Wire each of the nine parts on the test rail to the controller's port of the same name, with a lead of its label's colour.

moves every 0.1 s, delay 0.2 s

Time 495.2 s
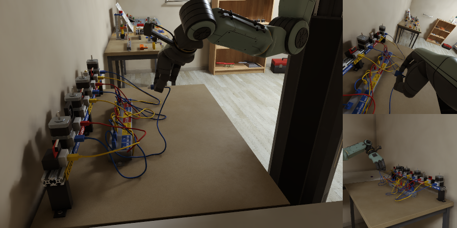C525 R489565438466594500495498600004t522540628i524572631m508554576r486552568e585531455

R453507490
R448511489
R454514490
R463516492500501501500
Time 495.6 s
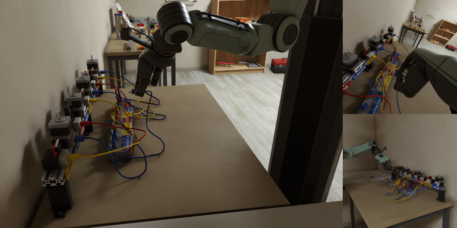C525 R474568435466594498491499600004t522540628i524572631m508554576r486552568e573527449

R468516493500502501500
R472516495500502501500
R477514497
R485510498500501501500
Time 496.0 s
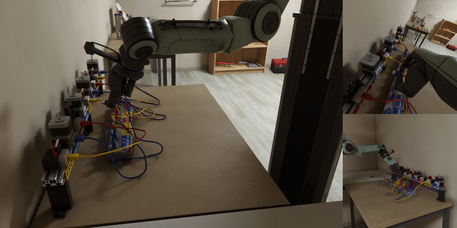C525 R456575431466594499493498600004t523540628i524572631m508554576r486552568e557518442

R493505498
R498502499
hold
hold
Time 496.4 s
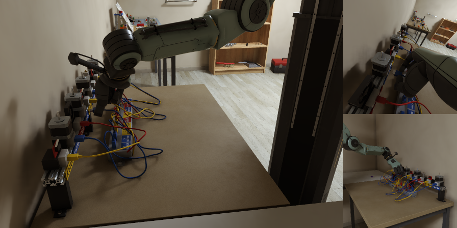C525 R449580430465594500495498600004t523540628i524572631m508554576r486552568e549512439

R499500500
hold
R500500500
hold
